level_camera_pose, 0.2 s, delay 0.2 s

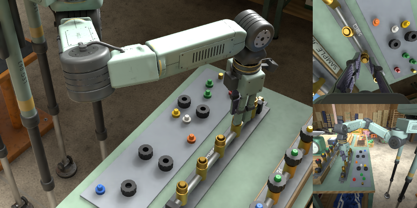R 202 818 826, 0 100 0, -42 0 91, 24. Camera 916, 0 69 72, 100 0 0
R550704457500600500458500591024

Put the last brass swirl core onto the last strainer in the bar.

R550700459
